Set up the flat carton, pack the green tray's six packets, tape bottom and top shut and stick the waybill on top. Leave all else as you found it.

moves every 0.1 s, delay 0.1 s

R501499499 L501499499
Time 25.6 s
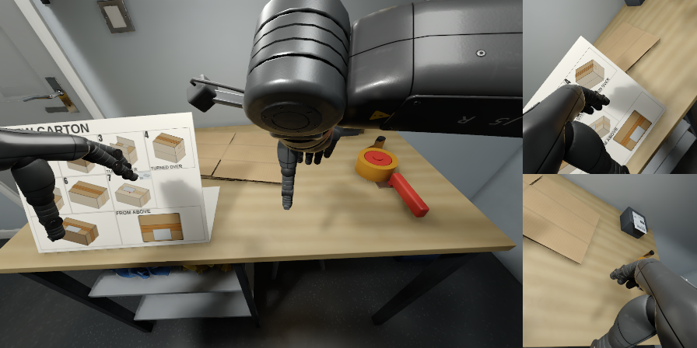C541 R511558314500600500535500594096t515488623i521606624m504606625r487607622l472604602e578513267 L434550299500600500465500406096t515512623i521394624m504394625r487393622l472396602e366536239 E521531

R501497499 L501497499
R501492499e498494499 L501493498e499493496
R500486498501500500500e497488496 L501486498501500500500e499485495
R500480498e497482494 L500480498e498478494
R500477497e497479494 L500477498e497475497
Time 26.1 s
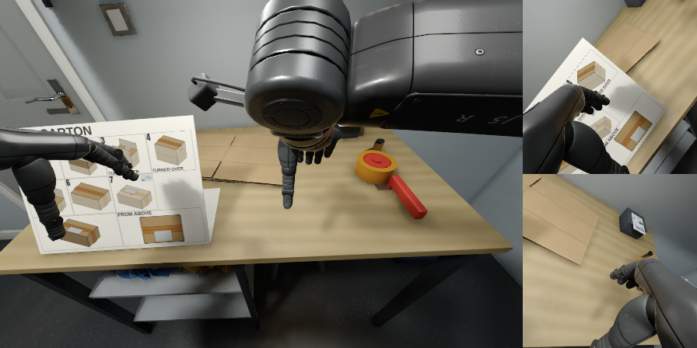C540 R511558315500600500535499594096t515488623i521606624m504606625r487607622l472604602e579512267 L435550300500600501465501407096t515512623i521394624m504394625r487393622l472396602e366535239 E521531

R501472498e496475492 L501472498e497471499
R501471499e496475492 L501471499e497471500
R501475500e496476493 L501473500e498473500
R501477500e496478494 L501476500e498476501
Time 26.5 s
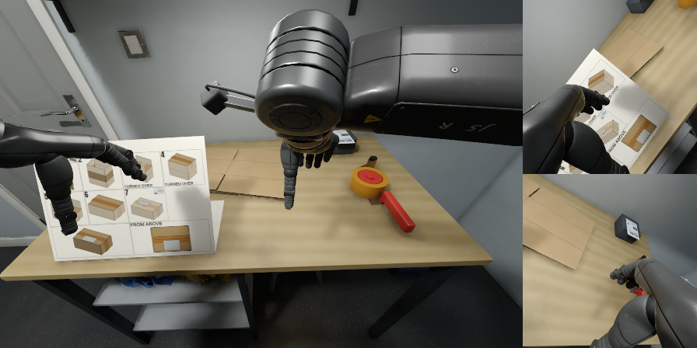C538 R514558320500600501536499593096t515488623i521606624m504606625r487607622l472604602e580514270 L437551305500600501464501407096t515512623i521394624m504394625r487393622l472396602e368536245 E521531

R501480500e497479495 L502479500e497478500
R501478500e497479495 L502478500e497477500
R501478500e497478495 L502478500e498477500
R502479500e497479495 L502479500e498478500
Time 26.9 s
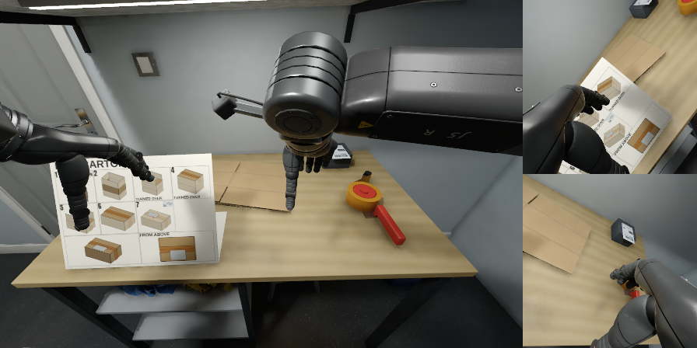C535 R516560326500600500536499593096t515488623i521606624m504606625r487607622l472604602e581515272 L439552311500600501464501407096t515512623i521394624m504394625r487393622l472396602e369535251 E521531

R502480500e497480496 L501479500e498479500
R502480500e497480496 L501479500e498479500
R501480500e497479497 L502479500e498478500
R501479500e497478497 L502478501e498477501
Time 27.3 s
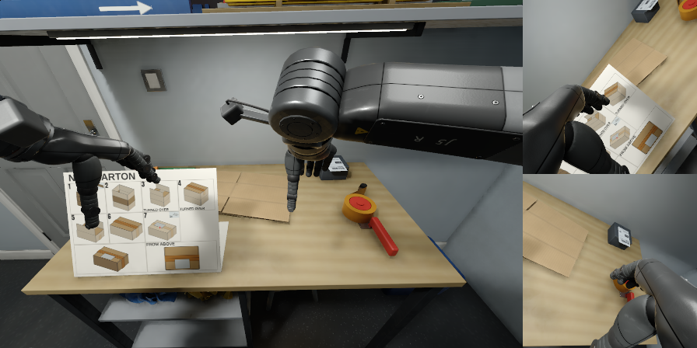C534 R517561329500600500536499593096t515488623i521606624m504606625r487607622l472604602e582517274 L441553314500600501464501407096t515512623i521394624m504394625r487393622l472396602e370536255 E521531

R501475501e497476497 L502475501e499475501
R501476501e497477497 L502475501e499475501
R501478500e497478498 L502477500e499476500
R502477500e498477498 L502476500e499476500
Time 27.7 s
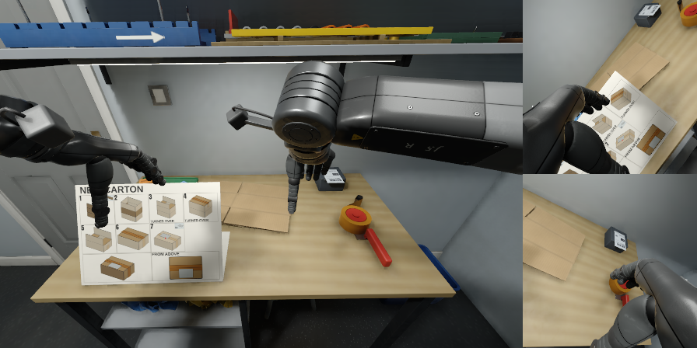C532 R519562333500600500536499593096t515488623i521606624m504606625r487607622l472604602e583517276 L442555319500600501464501407096t515512623i521394624m504394625r487393622l472396602e371536260 E521531

R502476500e498476498 L501475501e499475500
R502476500e498476498 L502475501e499475500
R502477500e498477499 L502477501e500475500
R502480501e498479500 L502480500499500500500e499476499
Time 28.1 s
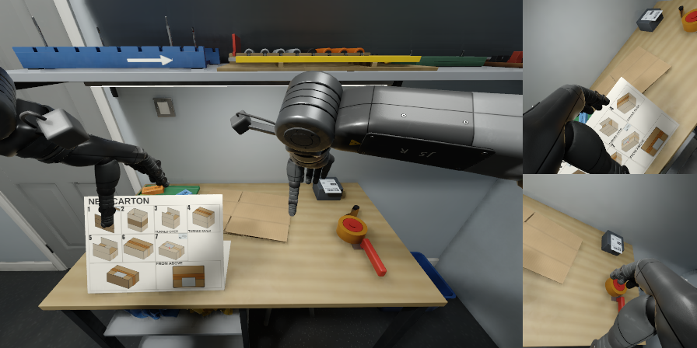C531 R520563335500600500536499593096t515488623i521606624m504606625r487607622l472604602e583519278 L443556321500600501464501407096t515512623i521394624m504394625r487393622l472396602e371537262 E521531

R501485501e499482501 L502484500e499480497
R501491500499500500500e498489501 L502490500e499487498
hold
hold
